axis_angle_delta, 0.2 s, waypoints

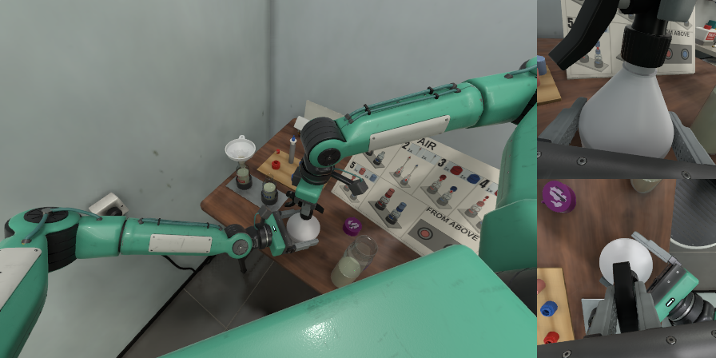R 399 -220 187, -1 0 -100, -72 69 1, 20. L 398 -230 75, 0 -98 -22, -100 0 0, 91. Base. Head -18 49. Camera 128 -26 666, 62 -20 -76, -31 -95 0

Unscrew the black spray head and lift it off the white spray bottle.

right position: 0.2 -0.1 0.0; rotation: 0.00 0.00 1.00 16.0; gripper: 5.0
left position: 0.0 0.1 0.1; rotation: -0.95 0.03 -0.30 0.7; gripper: 8.7
base: 0.0 0.0 0.0
head: 0.2 -0.1
